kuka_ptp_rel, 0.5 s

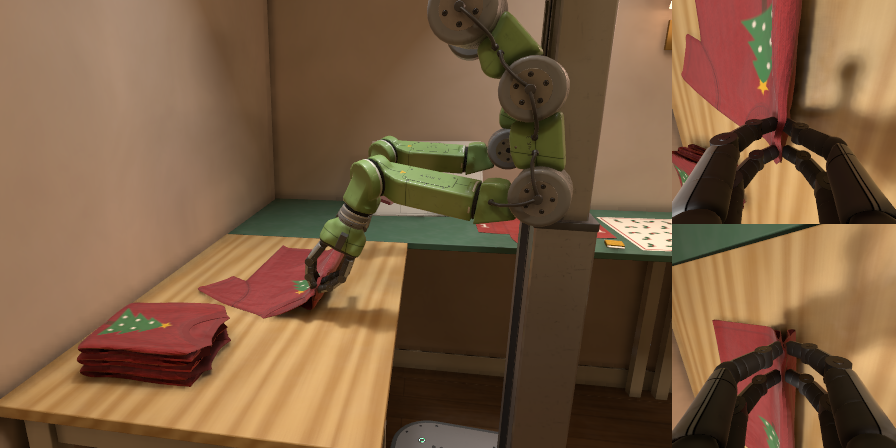R joints 0 -54 52 94 160 80 -29, 385 -188 70, 42 4 -91, -90 -9 -42, 0, tips 19 -7 146, 18 8 147, -18 7 147, -18 -10 147. L joints -12 -43 22 118 18 -87 43, 349 174 69, 42 4 -91, -90 -9 -42, 0, tips 17 3 147, 18 -13 147, -18 -13 147, -18 4 147. Torso joints 782. Base. Camera 58 1087 467, 26 -93 -27, -96 -27 -1

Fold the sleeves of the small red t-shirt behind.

R: PTP_REL {A1 1.13, A2 -3.30, A3 -5.44, A4 1.30, A5 3.54, A6 -8.62, A7 1.46}
L: PTP_REL {A1 -4.88, A2 -3.81, A3 -4.34, A4 -0.59, A5 -5.74, A6 9.45, A7 2.89}
L: GRIP(0.6)
